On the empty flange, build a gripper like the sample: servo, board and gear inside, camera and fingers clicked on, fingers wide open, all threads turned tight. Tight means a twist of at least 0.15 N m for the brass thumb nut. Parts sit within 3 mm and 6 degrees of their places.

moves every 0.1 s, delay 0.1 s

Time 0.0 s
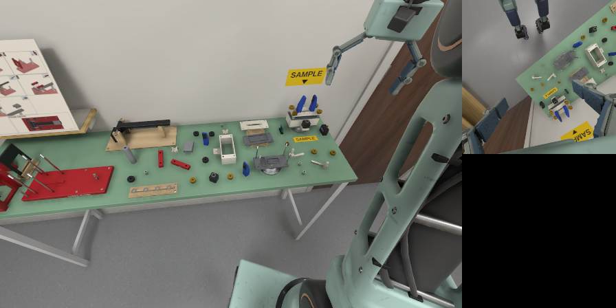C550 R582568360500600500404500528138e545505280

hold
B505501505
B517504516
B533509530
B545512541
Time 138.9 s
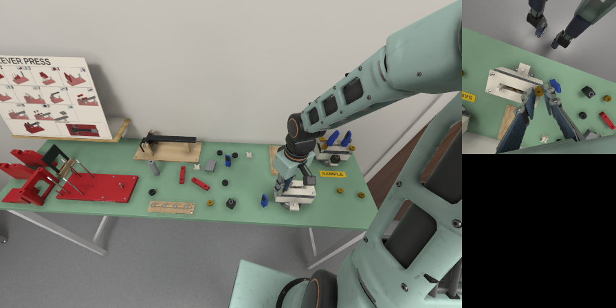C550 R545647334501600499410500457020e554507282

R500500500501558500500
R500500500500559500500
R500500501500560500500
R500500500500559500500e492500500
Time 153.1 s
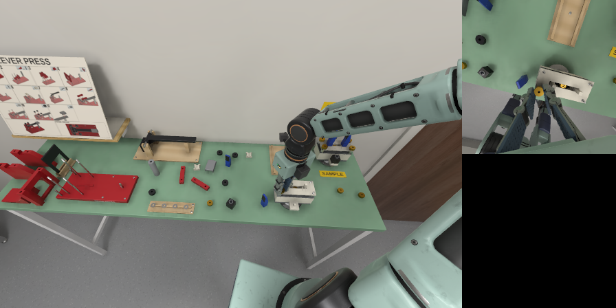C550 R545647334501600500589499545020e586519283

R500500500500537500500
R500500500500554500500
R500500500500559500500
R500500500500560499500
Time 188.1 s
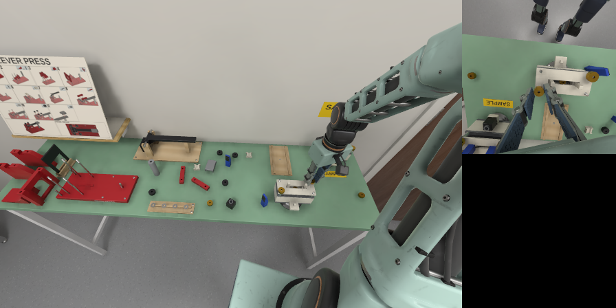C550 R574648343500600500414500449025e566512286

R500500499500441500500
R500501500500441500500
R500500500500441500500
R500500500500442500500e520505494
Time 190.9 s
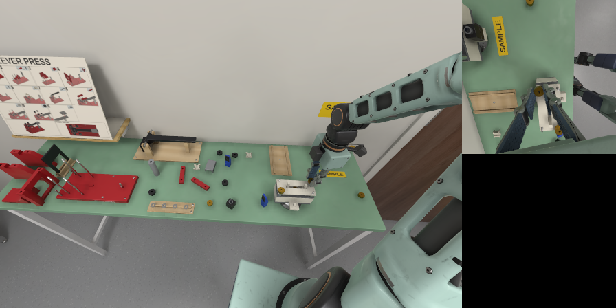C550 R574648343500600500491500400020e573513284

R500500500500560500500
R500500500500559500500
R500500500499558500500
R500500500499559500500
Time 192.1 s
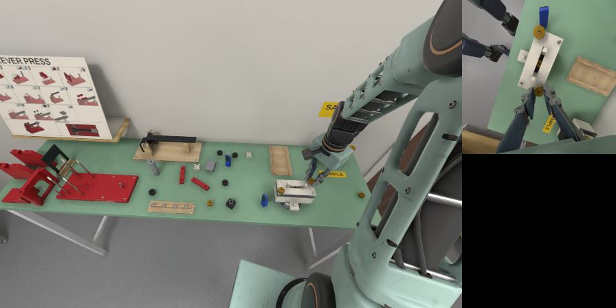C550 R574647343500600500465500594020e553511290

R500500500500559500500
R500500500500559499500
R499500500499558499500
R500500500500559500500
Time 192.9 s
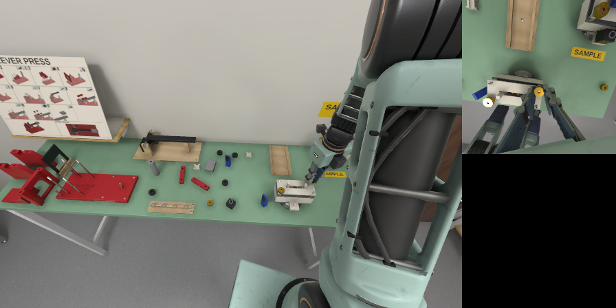C550 R574647343500600500599500513020e540513295

R499500500499555500500e486504506
R499500500499534500500
R499500500500511500500
hold
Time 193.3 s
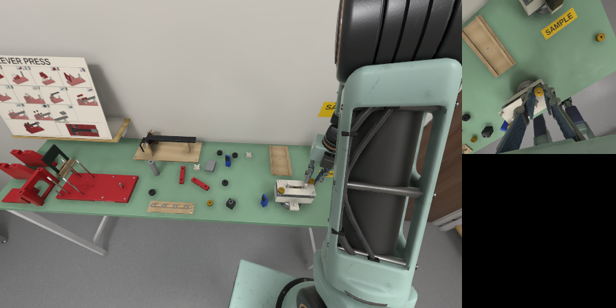C550 R574648343500600500592500461020e536514296

hold
R499500500500499500510
R499500500500499500505
hold
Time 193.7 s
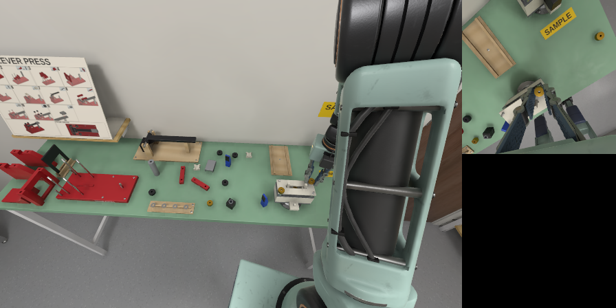C550 R573648343500600500592500461028e536514296

hold
R501500500500486500500
R500500500500463500500
R500500500500446500500
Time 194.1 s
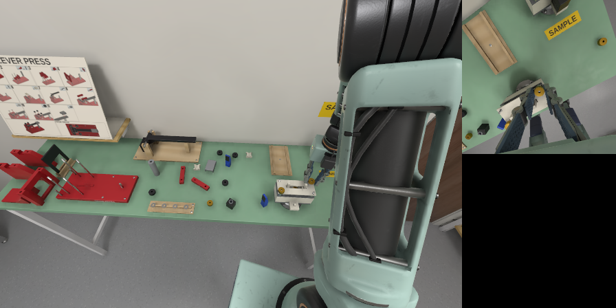C550 R573648343500600500599500486025e538513296

R500500500500442500500
R500500500500441500500
R500499500500440500500
R500500500500441500500
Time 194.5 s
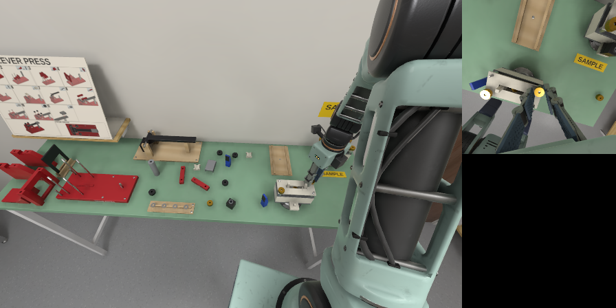C550 R573647343500600500572500569025e545512293

R500500500500442500500
R500500500500442500500
R501500500500442501500
R501500500500440501500
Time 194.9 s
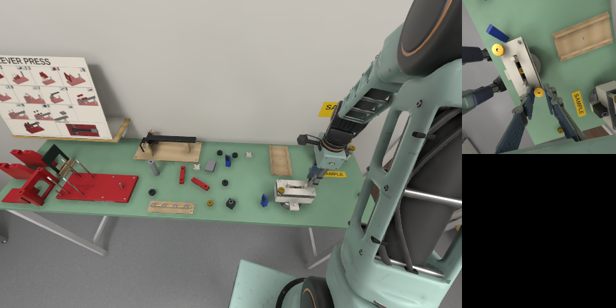C550 R574648343500600500492500600025e551511291

R500500500500441500500
R500500499500441500500
R500500500500441500500
R500500500500441500500
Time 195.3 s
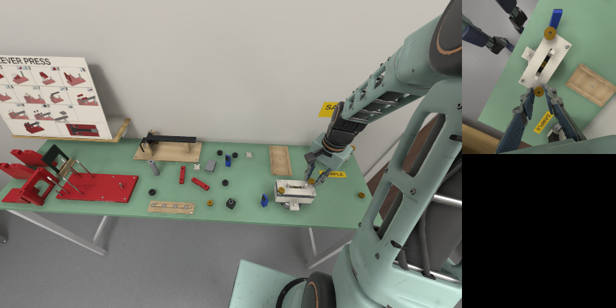C550 R574648343500600500417500556025e557511289

R500500500500441500500
R500500500499441500500
R500500500500442500500
R500500500500442500500
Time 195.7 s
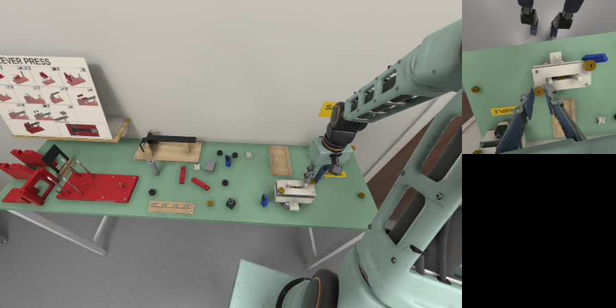C551 R574648343501600500405501470025e563511287

R500500500500442500500
R500500500500442500500
R500501500500440500500
R500501500499441500500e521505495
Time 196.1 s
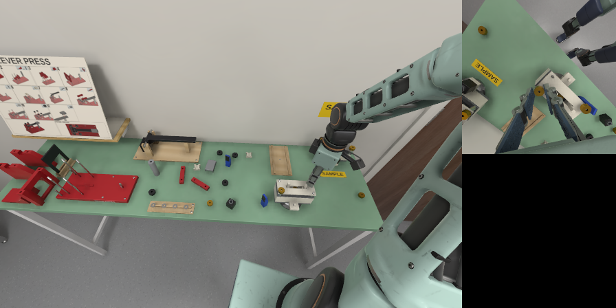C551 R574648343501600500454501411025e568512285

R500500500499442500500
R500500500500441501500
R500500500500441501500
R500500500500440500500
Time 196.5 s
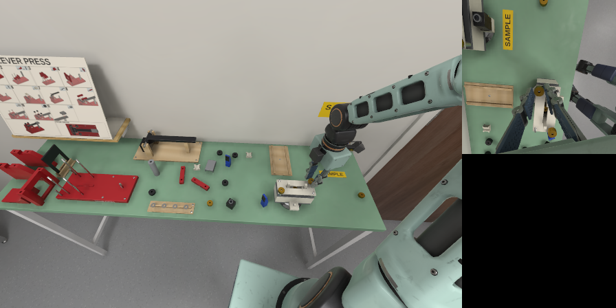C550 R574648343501600499551499414025e579515283

R500500500500442500500
R500501499500441501500
R500500500500441501500
R500500500500455500500
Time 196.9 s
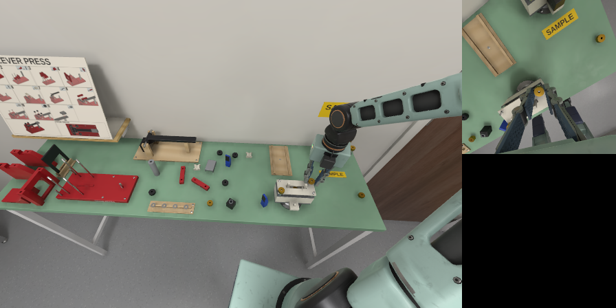C550 R574648343500600499599499485025e588519280

R500500500500478500500
hold
hold
hold
R500500500500500500484
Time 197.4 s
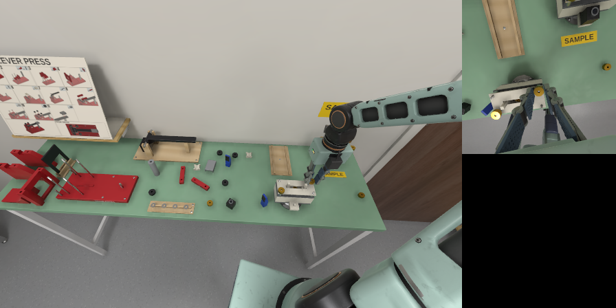C550 R574648343501600499600499505025e590521280

hold
hold
hold
R500500500500514500500
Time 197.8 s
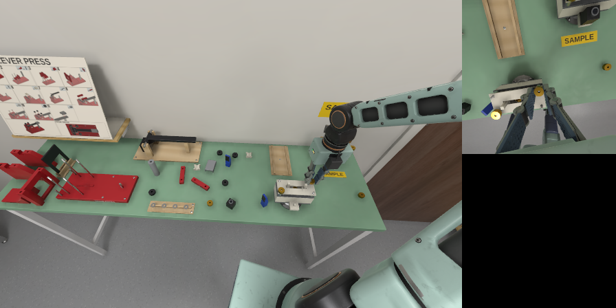C550 R574648343501600499600499505021e590521280

R500500500500537500500
R500500500500553500500
R500500500500559499500
R500500500500559499500
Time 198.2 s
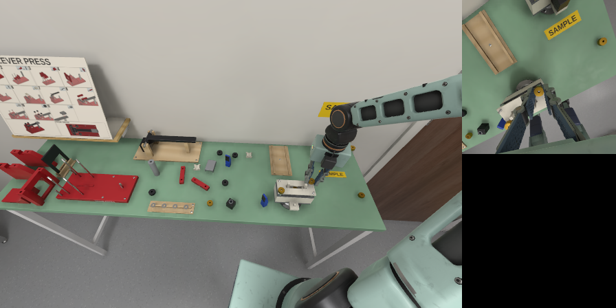C550 R574648343500600500586500449021e583517282

R500500500500560499500
R500500500500560499500
R500500500500558500500
R500500500500558500500
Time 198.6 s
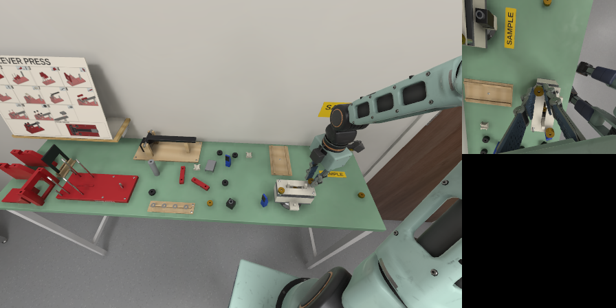C550 R574648343500600500512500401021e574513284

R500500500499559500500
R500500500499559500500
R500500500499558499500
R500500500500559499500
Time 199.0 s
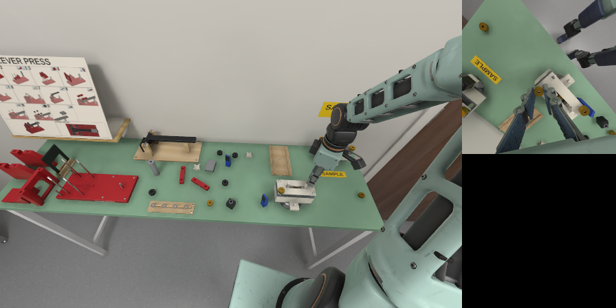C550 R574648343500600500431500428021e566512286

R500500500500559500500
R500500500500559500500
R500500500500559500500
R500500500500558500500
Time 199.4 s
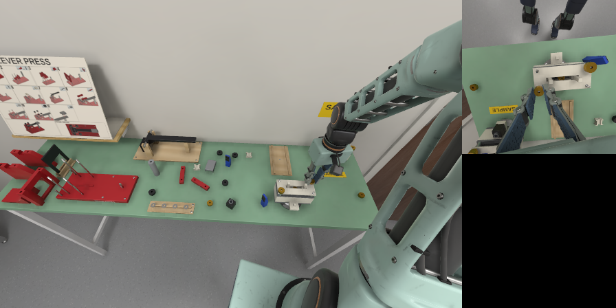C550 R574648343500600500401500510021e560511288

R500500500500558500500
R500500500500558500500
R499500500500559500500
R499500500500560500500
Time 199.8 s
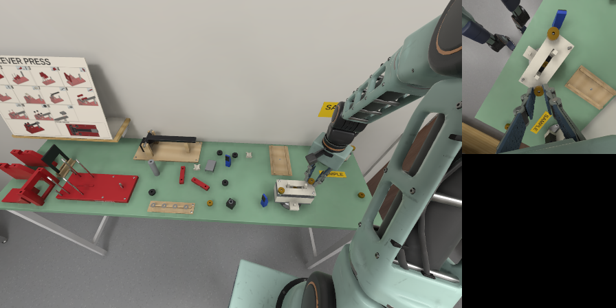C550 R574648343500600500445500583021e553511290

R499500500500560500500e488501504
R499500500500558500500
R499500500500559500500
R499500500499550500500
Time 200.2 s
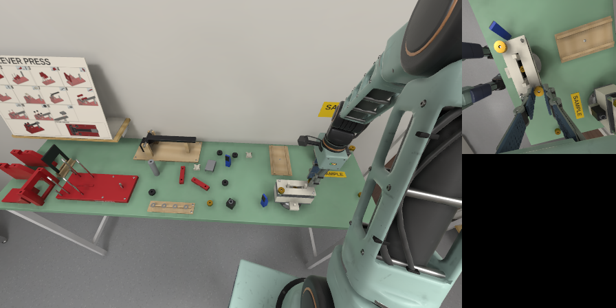C550 R574648343500600500531500595021e547511292

R499500500499534500500
R500500500500523500500
R500500499501520500500
R500500499500520500500
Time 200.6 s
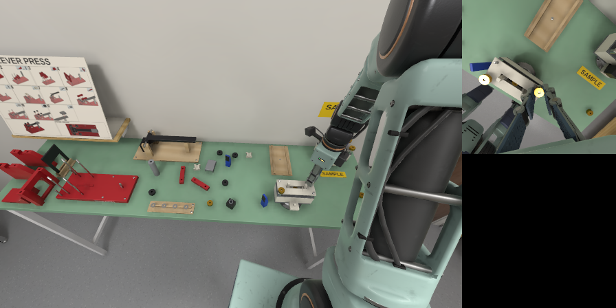C551 R573648343500600500571500571020e545512293

R500500500499519500500
R500500500499528500500
R500500500500545500500
R500500500500547499500
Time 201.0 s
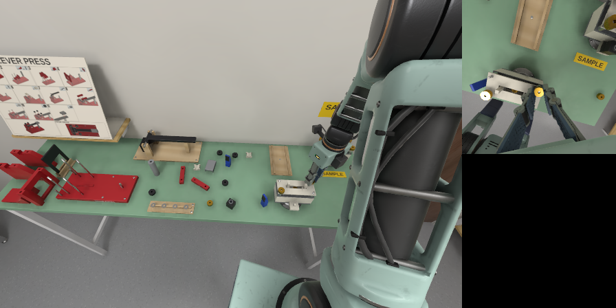C551 R574648343500600500594500535020e541513295

R500500500500480500500
hold
hold
hold
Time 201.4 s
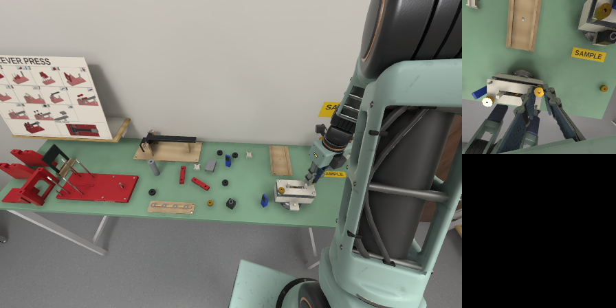C550 R573648344500600500592500540020e542513295

hold
R500500500500504500500
R500500500500510499500
R500500500500512499500
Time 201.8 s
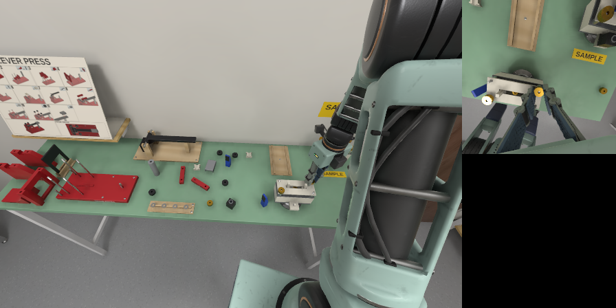C550 R574648343500600500593500537020e541513295

R500500500500512500500
R500500500500508500500
hold
hold
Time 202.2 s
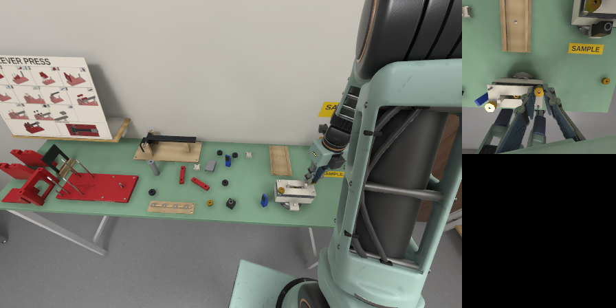C550 R574648343500600500597500525020e540513295

R500500500500501500510
R500500500500501500506
hold
hold
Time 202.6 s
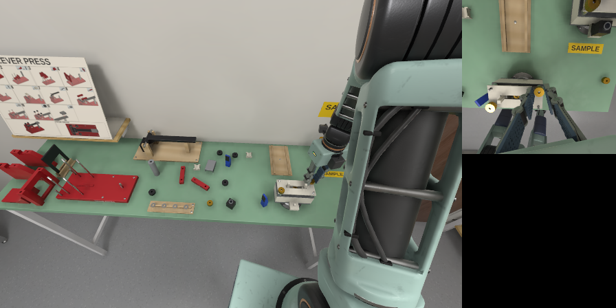C550 R574648343500600500597500524026e540513295

hold
hold
R501491500500498500500
R504482500500495500500
R511482499500485500500
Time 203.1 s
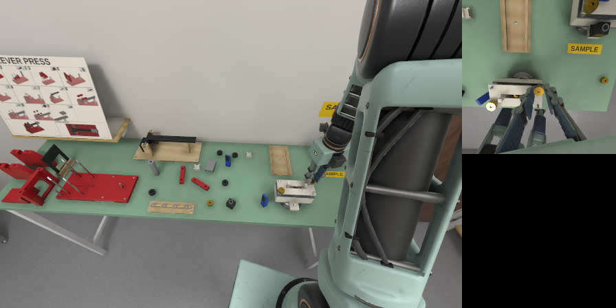C551 R574644343500600500596500527026e540511292

R519489499500473500500
R526495500500462500500
R530499500500454500500
R532500499499451500500
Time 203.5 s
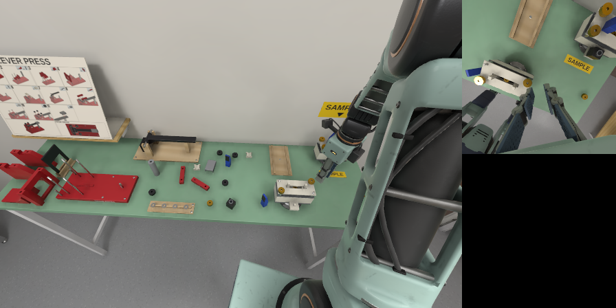C550 R583641343500600500575499566026e545510291

R533500499499451500500
R533500499500451500500
R533500499501450500500
R532500499500450501500
